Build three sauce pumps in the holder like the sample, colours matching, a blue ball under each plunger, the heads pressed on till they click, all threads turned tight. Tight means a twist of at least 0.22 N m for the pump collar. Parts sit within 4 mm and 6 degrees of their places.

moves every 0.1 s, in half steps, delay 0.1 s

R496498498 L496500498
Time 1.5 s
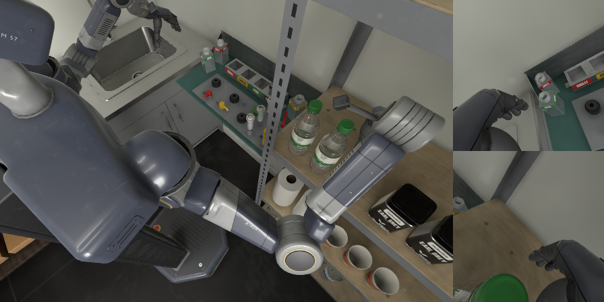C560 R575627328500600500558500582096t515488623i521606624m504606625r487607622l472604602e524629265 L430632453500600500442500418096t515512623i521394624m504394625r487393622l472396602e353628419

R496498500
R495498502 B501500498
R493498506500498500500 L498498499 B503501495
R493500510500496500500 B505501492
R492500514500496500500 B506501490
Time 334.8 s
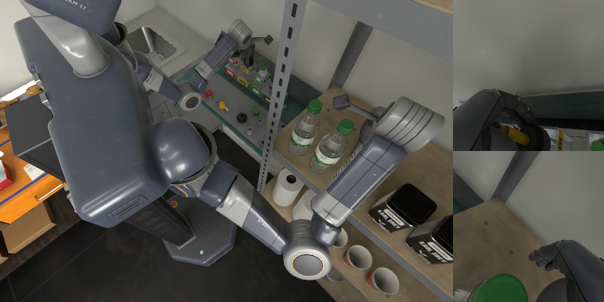C560 R575627327500600500558500581096t515488623i521606624m504606625r487607622l472604602e528630263 L509675466500600500478500402054t515488624i524419626m506419625r490460566l479461559e445663405

hold
L498498499
hold
L497498501
hold
Lt500494500i500505500m500505500
L496500500498502499500
Lt500494500i500506500m500505500
L497500501500502500500t500495500i500506500m500505500
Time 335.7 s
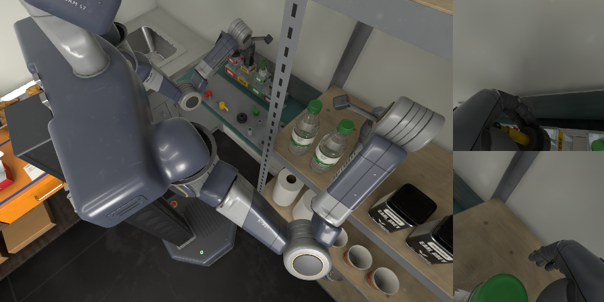C560 R575627327500600500558500581096t515488623i521606624m504606625r487607622l472604602e528630263 L509675466500600499477499403044t515483625i524424626m506424625r490460566l479461559e445663405

Lt500496500i500506500m500505500
L497500501500502500500t500501500i500506500m500502500
L498500499500508500500t501494499i499504499m500503499
L496500498500514500500t502480496i499509498m500508498r500499498l500500498
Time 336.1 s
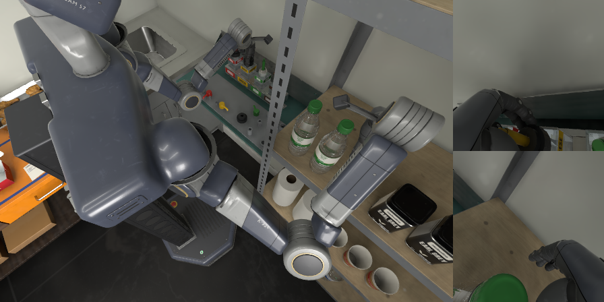C560 R575627327500600500558500581096t515488623i521606624m504606625r487607622l472604602e528630263 L510675466500600499474499403041t515483625i524428626m506426625r490460566l479461559e445663405

L496500498500518500500t502473493i498511497m500511497r500500497
L496498500500518500500l501500497
L497498501500518500500t501475494i499513497m499512497r500500497
L497498501500518500500t500472492i499516496m499514496r500500497l501499498
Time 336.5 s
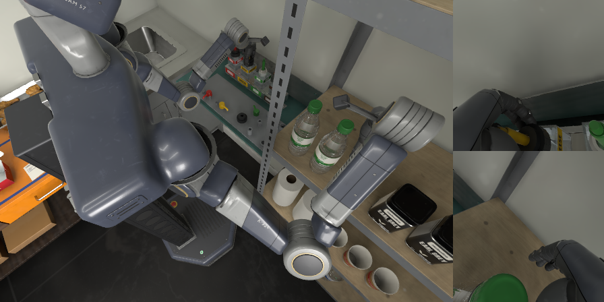C560 R575627327500600500558500581096t515488623i521606624m504606625r487607622l472604602e528630263 L509675466499600499462499408037t518480624i523428626m506427625r490460563l479461557e443664405

L497498501501520498500t499469490i499517495m500514495l501499498
L497498501499520497500t498466489i498518495m500515495r500500497l500500498
L498498499498520499500l500500498
L498498499500520500500t495466489r500499497l500500498
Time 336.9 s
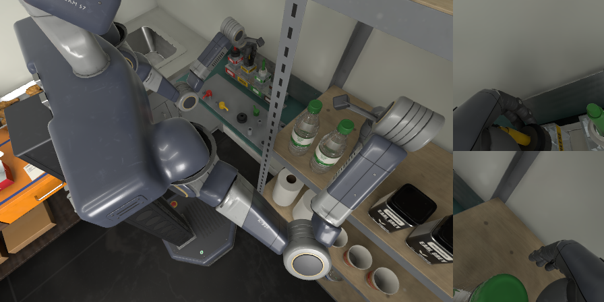C560 R574627328500600500558500581096t515488623i521606624m504606625r487607622l472604602e528630263 L509675466500600499449499414036t521480624i524429625m505429625r490460560l479460554e441665406

L498498499500516500500t493466488r500499497l500499498
hold
L498498499500498500500t490466488r500499498l500499498
hold
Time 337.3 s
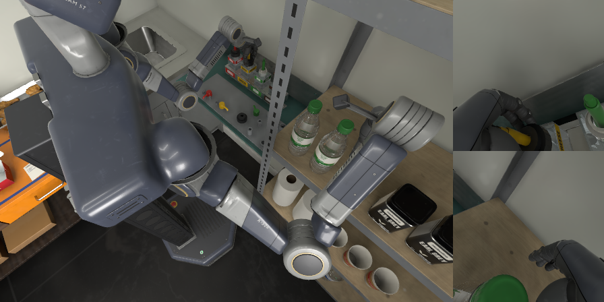C560 R575627328500600500558500581096t515488623i521606624m504606625r487607622l472604602e528630263 L509675466500600499446499416036t522479624i523428625m504429625r490459557l478459552e441665406

hold
Lt489466488m502514495r499498499l500499500
hold
L497498501501504498500
L498498499501510498500t488466488
